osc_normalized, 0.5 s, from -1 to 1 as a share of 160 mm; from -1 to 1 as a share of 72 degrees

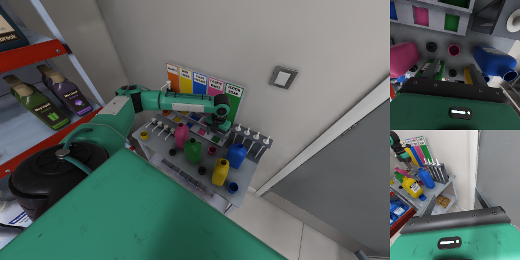R 366 -383 253, 79 54 -30, 56 -83 0, 100. L 549 192 170, 1 0 -100, -3 -100 0, 74. Base. Camera 117 42 739, 54 35 -76, 55 -84 0

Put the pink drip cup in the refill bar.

[0.002, -0.001, -0.001, 0.000, 0.000, 0.000, -0.82, -0.036, 0.021, -0.562, 0.000, 0.000, 0.000, -0.35, 0.000, 0.000, 0.000]
